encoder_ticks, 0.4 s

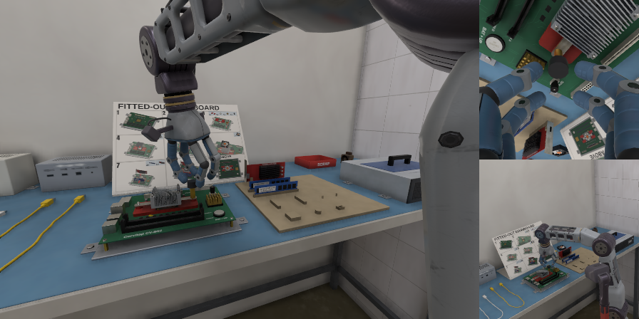R joints -21 3 87 -12 86 -17, 731 119 84, 13 -17 -98, 78 62 0, 32, tips 19 -24 147, 18 24 147, -18 24 146, -18 -24 147. Torso joints 39. Base. Head -19 12. Camera 305 160 214, 92 -32 -22, -32 -95 0
1805,2085,3035,1914,3030,1856,32,19,-24,147,18,24,147,-18,24,146,-18,-24,147,39,0,0,2048,1833,2189

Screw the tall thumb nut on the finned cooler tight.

1841,2049,3076,2010,2933,1188,32,19,-24,147,18,24,147,-18,23,146,-18,-24,147,39,0,0,2048,1833,2190
